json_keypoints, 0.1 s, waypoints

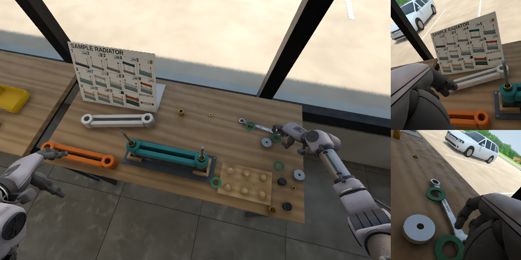R 448 -512 28, 10 16 -98, 98 14 12, 31, tips 15 15 109, 24 78 110, 5 44 74, -11 40 66, -27 38 60. L 450 311 336, 0 -20 -98, -100 0 0, 96, tips 15 12 123, 26 -105 124, 5 -106 125, -16 -106 122, -40 -102 103. Base. Head -17 64. Camera 219 -18 874, 42 -13 -90, -30 -96 0
{"right": {"points": [436.5, -531.3, 145.6, 423.4, -515.2, 24.7, 473.1, -508.1, 30.8], "thumb": [15.5, 15.2, 108.7], "index": [23.7, 77.9, 109.9], "middle": [5.0, 43.6, 74.1], "ring": [-11.3, 39.6, 66.0], "little": [-27.0, 37.5, 59.8]}, "left": {"points": [450.1, 334.4, 453.6, 392.4, 310.8, 335.8, 508.4, 311.0, 336.1], "thumb": [15.0, 12.0, 123.1], "index": [25.9, -105.4, 124.4], "middle": [5.0, -106.2, 125.3], "ring": [-16.1, -106.3, 121.7], "little": [-39.7, -102.0, 103.2]}, "base": [0.0, 0.0, 0.000], "head": [-0.300, 1.120]}

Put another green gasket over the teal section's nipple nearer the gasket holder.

{"right": {"points": [445.3, -533.4, 126.8, 431.7, -518.9, 5.8, 481.3, -511.8, 11.7], "thumb": [15.5, 15.0, 108.7], "index": [23.5, 77.9, 110.1], "middle": [5.0, 43.0, 74.1], "ring": [-11.4, 39.6, 66.3], "little": [-26.9, 37.5, 58.2]}, "left": {"points": [449.2, 333.9, 453.4, 391.8, 310.5, 335.5, 507.8, 310.8, 336.0]}, "base": [-0.1, 0.2, 0.000], "head": [-0.282, 1.121]}
